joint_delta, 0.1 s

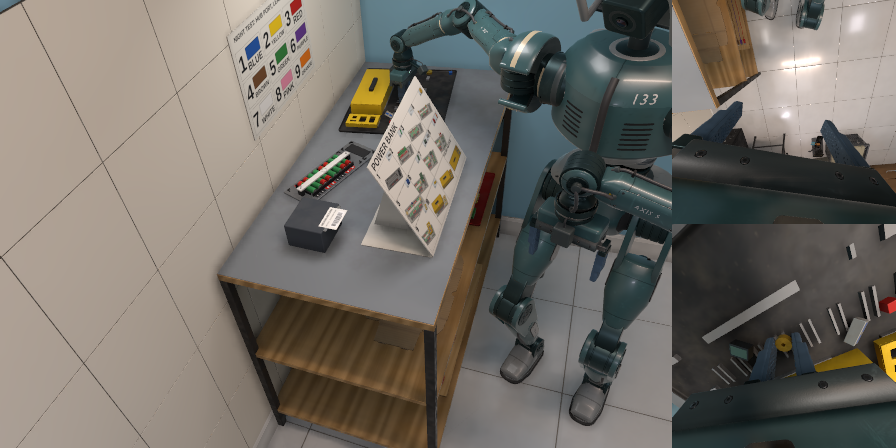R joints 86 130 -131 48 125 -61 -12, -167 -745 26, 0 -1 -100, 99 16 -1, 23. L joints 87 26 -75 106 91 -104 79, 411 67 223, 0 0 -100, 0 100 0, 110. Torso joints 414. Base. Camera 1173 303 1044, -49 -55 -68, -66 74 -13

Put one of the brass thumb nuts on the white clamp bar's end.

R449512547532502487504491
